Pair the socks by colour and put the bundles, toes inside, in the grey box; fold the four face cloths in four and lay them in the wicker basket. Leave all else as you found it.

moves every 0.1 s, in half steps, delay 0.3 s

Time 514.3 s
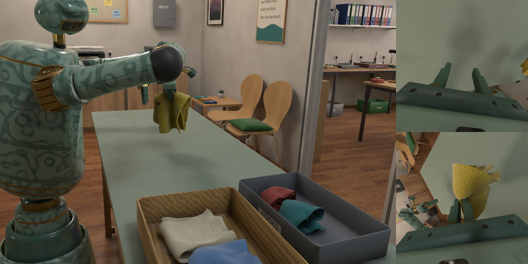C516 R476558588502577563509563423008e477517480 L437584683513591461528459413050e360544686

R532486418494518499500
R533486416494518499500
R533488419494518499500e468496439
R533490419494518499500e466496443
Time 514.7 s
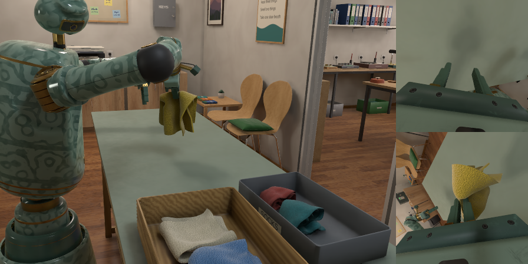C516 R483554570512579560499561420008e472515464 L437584683513591461528459413050e360544686

R533490419494520499500
R534490418497520500500
R534492418498522501500
R536492420498522501500
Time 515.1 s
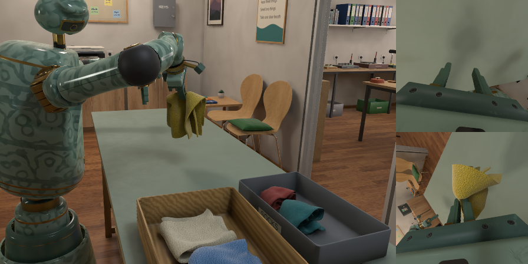C516 R490552552520581556489558420008e465516451 L437584683513591461528459413050e360543686

R536492420498522501500
R538492420498524501500
R538492420501524502500
R540492422501524502500
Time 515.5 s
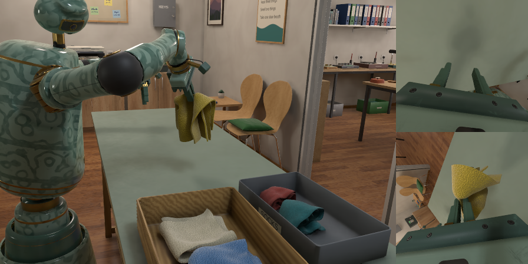C516 R498550535528581552477558422008e456520440 L437584683513591461528459413050e360543686

R540492422500524500500
R539492422500524500500
R539492422500524500500
R539494422500524500500
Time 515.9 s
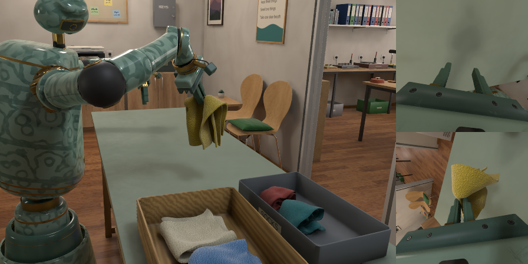C516 R507548517537580547463559428008e449524432 L437584683513591461528459413050e360543686

R540496422500522500500
R540496422501522502500
R540496422501524502500
R539498422502526499500
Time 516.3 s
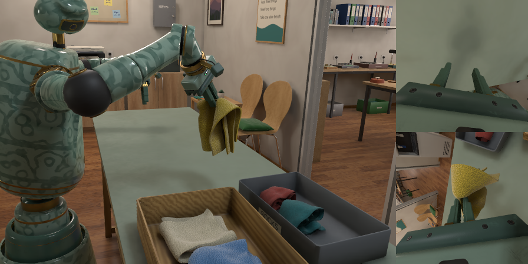C516 R515547500544580540452559435008e444528428 L437584683513591461528459413050e360543686

R537500421503526498500
R537500421505526496500
R538502420505526496500
R538504420505526496500
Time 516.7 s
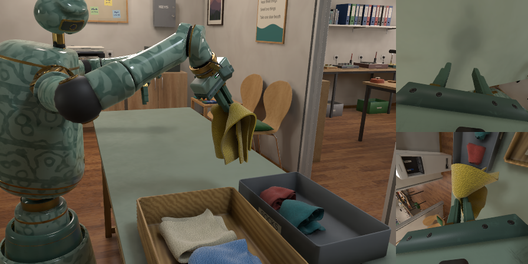C516 R524547482550580533441560446008e440531426 L437584683513591461528459413050e360543686

R538504420505526496500
R537504421506526495500
R537506421506526495500
R538508420505526496500
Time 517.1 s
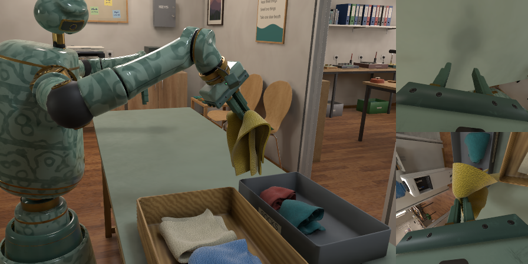C516 R532548465558577526434563460008e438533424 L437584683513591461528459413050e360543686

R536508427505524496500
R521504455505516496500
R507500485
hold
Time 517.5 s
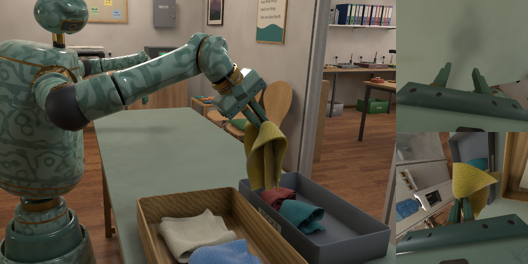C516 R540550448564575518429566475008e438533424 L437584683513591461528459413050e360543686

R500498503499502498500
hold
hold
hold
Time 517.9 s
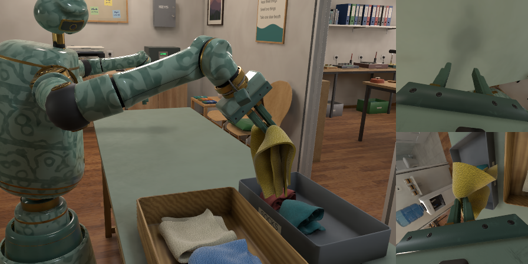C516 R541550446565574517429567477008e438533424 L437584683513591461528459413050e360543686

hold
R497496500
hold
hold
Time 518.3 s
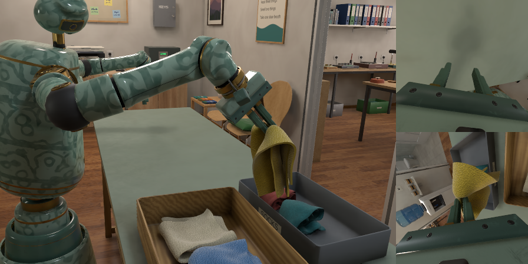C516 R541550446565574516430567477008e438533424 L437584683513591461528459413050e360543686

hold
hold
hold
hold
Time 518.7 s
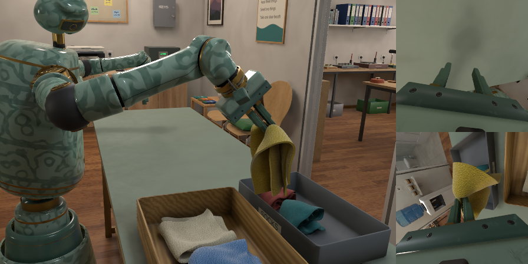C516 R541550446565574516430567477008e438533424 L437584683513591461528459413050e360543686

hold
R512510503502502499500
R523520508502502496500
R520526507502500496500
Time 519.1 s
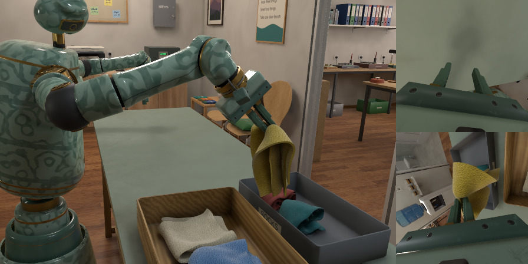C516 R541550446565574516430567477008e438533424 L437584683513591461528459413050e360543686

R512528503502500496500
R503530500
R496532498
R490532497
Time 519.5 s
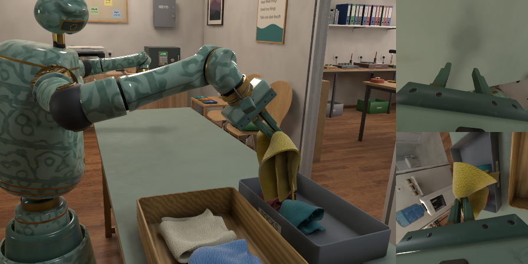C516 R545556447567573517431569477008e439534425 L437584683513591461528459413050e360543686

R488532497
R484526495
R481518494
R474514492501500502500
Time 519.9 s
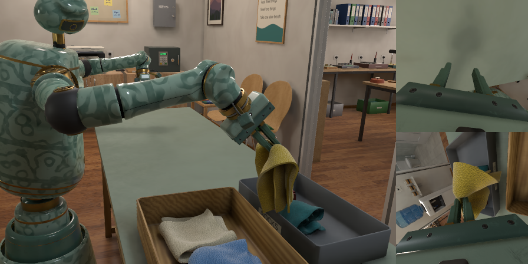C516 R544563447567572517431569477008e436535423 L437584683513591461528459413050e360543686

R467512489500500503500
R461512487500502503500
R459510485500502503500
R458510486501500504500
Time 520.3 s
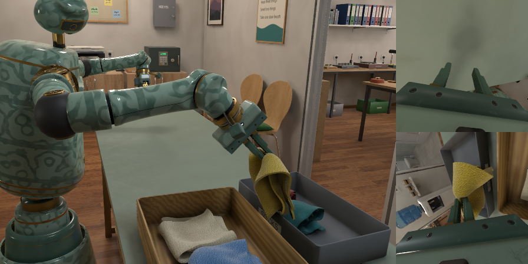C516 R538567445566573517431568477008e431537421 L437584683513591461528459413050e360543686

R459512488501500504500
R462512488
R463514487500500503500
R466516488499500506500e474514492
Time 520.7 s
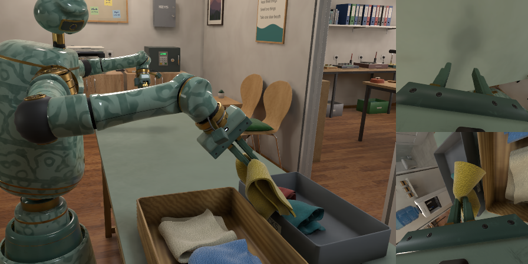C516 R529570442564575516429566477008e423539418 L437584683513591461528459413050e360543686

R466518488499502506500
R467518489499502506500
R467520489499500506500
R467520489499500506500
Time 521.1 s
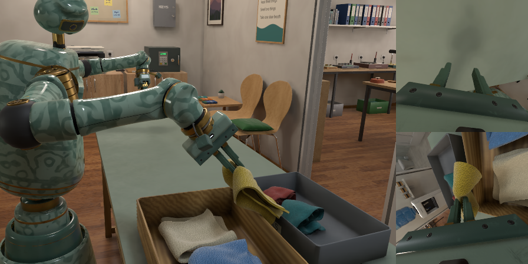C516 R522573440563576516427564476008e416541417 L437584683513591461528459413050e360544686

R467520489499500506500
R467520489499502506500
R467522489499502506500
R467522489499500508500e482510499
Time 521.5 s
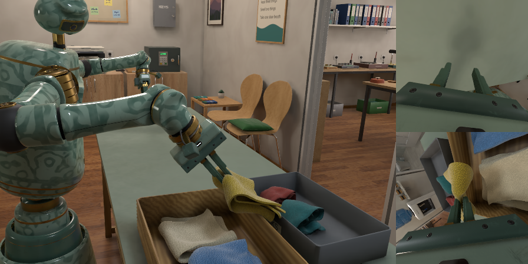C516 R515578437560579515425562476008e410542416 L437584683513591461528459413050e360544686

R467522489497500510500
R467522489497500510500
R467524489497500510500
R470522490499500508500
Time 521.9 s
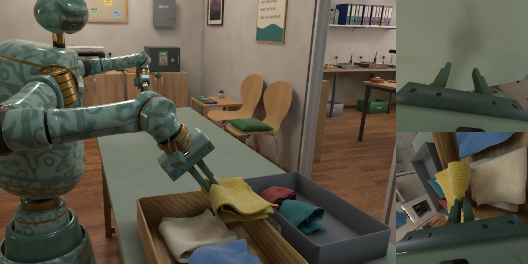C516 R508583435556582514422558475008e405544416 L437584683513591461528459413050e360543686

R470522490499502508500
R470520490497502510500
R473522490497500510500
R474520492497500510500
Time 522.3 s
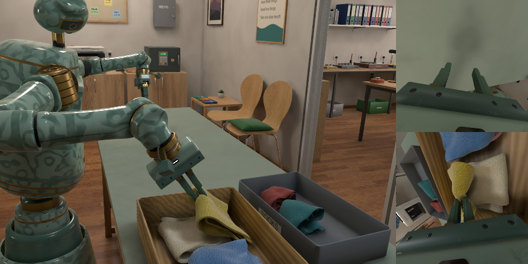C516 R501588433551585512419553475008e400544416 L437584683513591461528459413050e360543686

R474520492497500512500e493502500
R477520492497500512500
R479520491497500512500
R477520492497502512500
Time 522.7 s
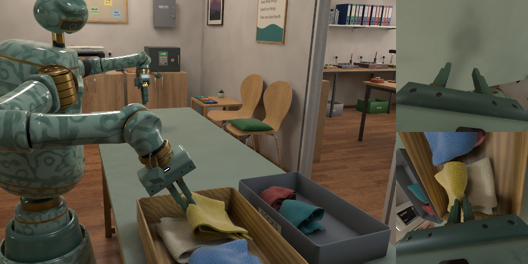C516 R495593431545589510415546473008e398544416 L437584683513591461528459413050e360543686

R478520494497502510500
R481520494497500510500
R484518495495500511500
R488510497
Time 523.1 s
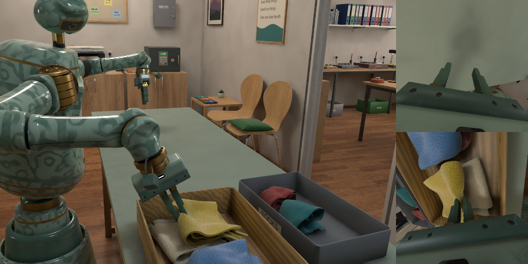C516 R490597429538592508412539473008e397543416 L437584683513591461528459413050e360543686

R494504499500500503500
hold
hold
hold
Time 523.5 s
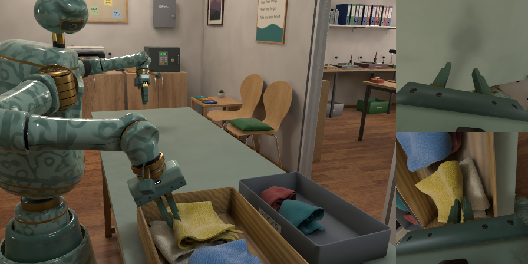C516 R488600428534594506410534473008e397542416 L437584683513591461528459413050e360543686

hold
hold
R500500500
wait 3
R496508505498500507500
R493516510497500510505
R495512506497500510500
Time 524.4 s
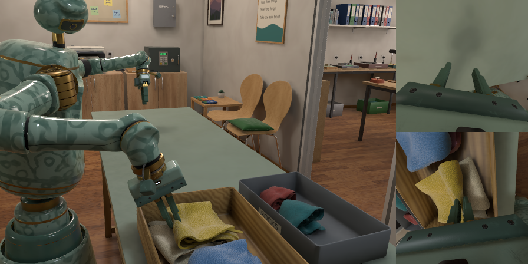C516 R488600428534594506410534473008e397542416 L437584683513591461528459413050e360543686

R497502502499500508506
R498498501499500506500
R499498498498500504510
R499496498498500504500
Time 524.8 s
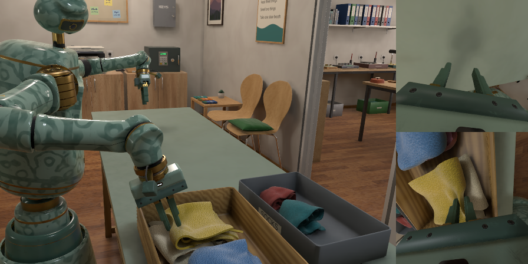C516 R487602430528596505408528472019e400540416 L437584683513591461528459413050e360543686

R500492500498500504503
R500484500e503506500
R500472500498500501500
R503454500497500500500
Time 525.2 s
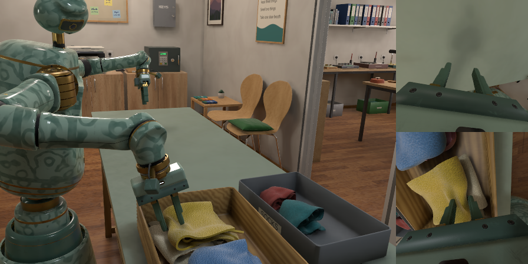C516 R487601430525597503407525471032e402539416 L437584683513591461528459413050e360543686

R504442502497500500506
R505438504496500498500
R508438504494500499506e512494499
R516440505492498499500e522496499
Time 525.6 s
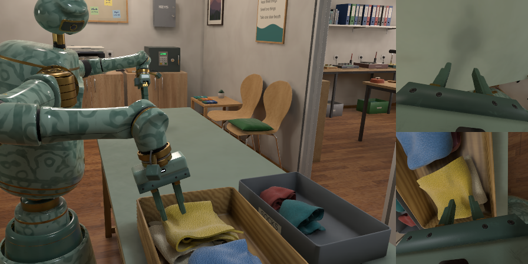C516 R488592430525597502407524471038e402539416 L437584683513591461528459413050e360544686

R528442507490496497506e533492501
R537446510488496497500e544494503
R541450512488496497500
R526468508
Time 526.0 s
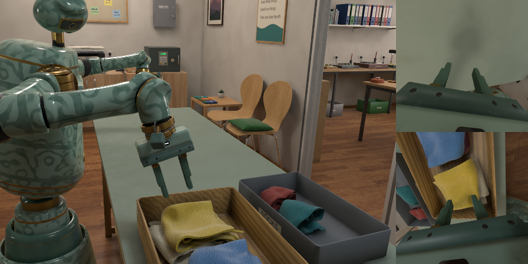C516 R491579431527596497408524468050e407537416 L437584683513591461528459413050e360543686

hold
R500498500
hold
R502500503498502501509
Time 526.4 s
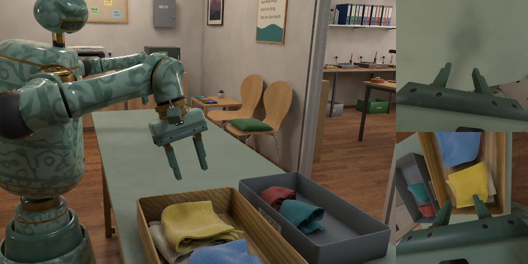C516 R497571433528596492409524466050e414536416 L437584683513591461528459413050e360543686

R518500511491508504500
R534502522483514510508
R543504528479518513500
R544504530479520513509
R543504528479520513500
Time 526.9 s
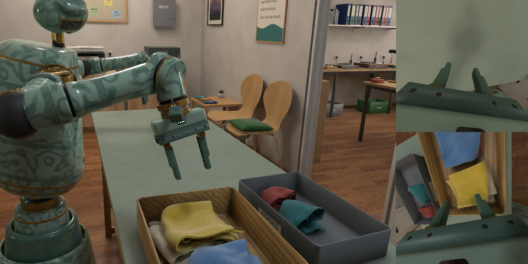C516 R500571434525596486407520468067e422535418 L437584683513591461528459413050e360543686

R543508528479518513508
R543512528479518513500
R543518528482520513508
R543526528482520513500e576490561
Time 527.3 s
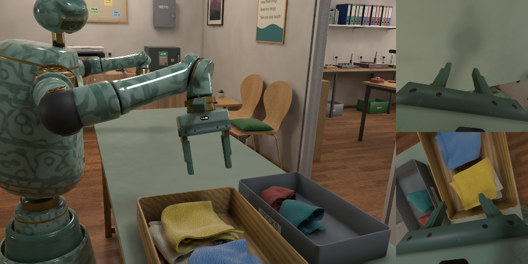C516 R510572441513594468402506480084e442536426 L437584683513591461528459413050e360543686

R543532528482520513508e569476564
R543534525481520511500e569470574
R538534522481518511500e560482575
R524520512489510505500
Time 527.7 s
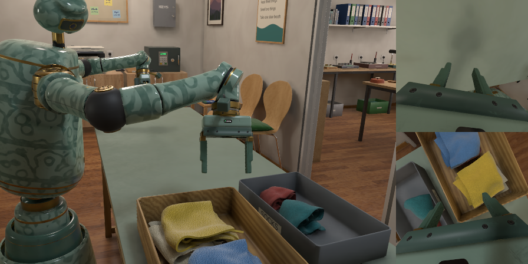C516 R520577447497589454400494495100e459534440 L437584683513591461528459413050e360543686

hold
hold
hold
R485482523505486496500 L497492500504500499507
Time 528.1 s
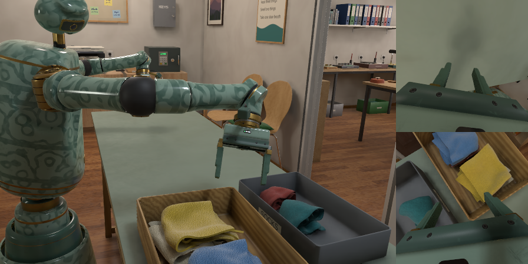C516 R527583451486583446401488507100e468532450 L437584683512591461528459413050e360543686

R471464546511474495503 L496486498510498500515
R462456553512470493500e472462468 L493480498513498498500
R462462553511470495500e473462473 L492480499513500498508
R463466551512468496500e471468474 L493482498512500499500
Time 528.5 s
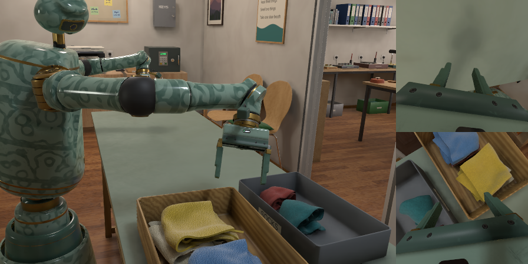C516 R525580454492585447401490499100e465529446 L437583683513592463529461412064e359543686

R463470551514468495500e472478476 L494482499510500500507e493488500
R460474551514470495500 L493482498510500500500e493494500
R462480553513470498503 L493484498512500499506e494502499
R462480553512468499500 L495480496513500498500e492498499
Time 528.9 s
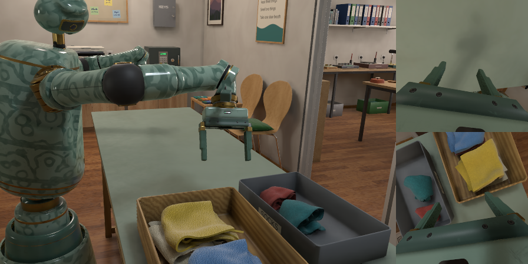C516 R517572466508589455403496475103e458522441 L436578683514595473529470409080e357540686

R458482551510466500500 L492482493513498498506e490490500
R459486552508468501500 L491482491514498499500e494494499
R460488551508468501500 L494482492514498499506e500496500
R459488552511466502500 L495482489513498501500
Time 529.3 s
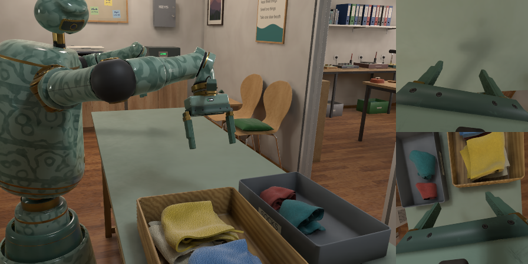C516 R508568477519592466412501452106e455522437 L434575682515597481529478407092e355539686

R456490552511466502503 L493480488514498499506
R458490551508468501500 L493482488514500499500
R458492551508468501500 L493482488514500499506
R456494552510466503500 L495482484512498499500
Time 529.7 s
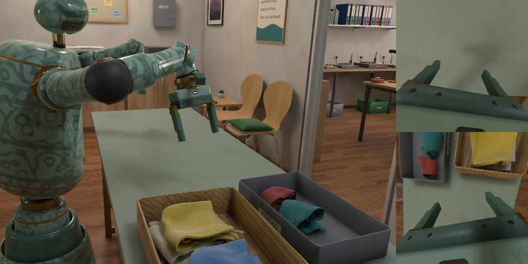C516 R500565489526594478427505432107e453522436 L433571680516598493530488405104e355538686

R458496548510468503500 L494482482512498499500
R474498529506482501500
R491500509503494500500 L498496497503500500500
hold
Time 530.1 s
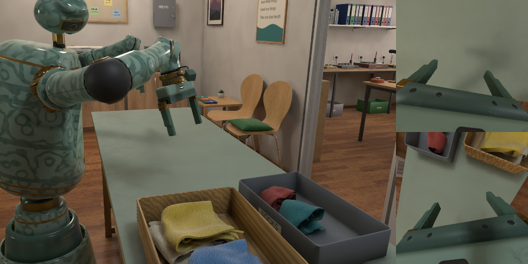C516 R491564500529595491446509416109e454522436 L432567677517599503531498405110e355538686

hold
hold
L500500500
hold
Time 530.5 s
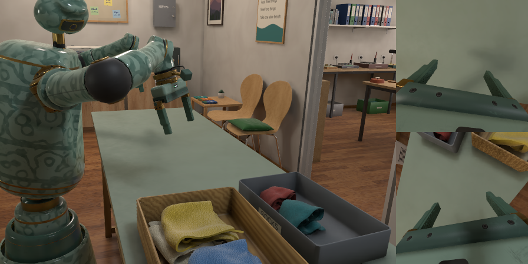C516 R489564503529596495450510414109e454522436 L431566676517598506532500405110e355538686

hold
hold
hold
hold
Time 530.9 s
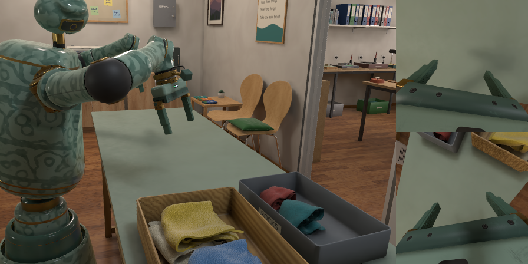C516 R489564503529596495450510414109e454522436 L431566676517598506531500405110e356538686

hold
hold
hold
hold
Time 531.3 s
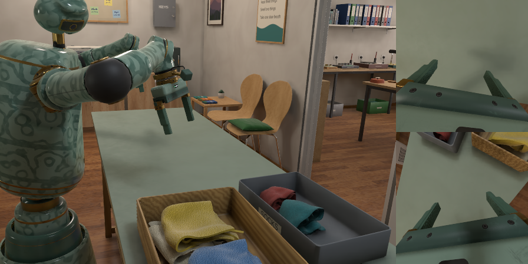C516 R489564503529596495450510414109e454522436 L431566676517598506531500405110e356538686

done
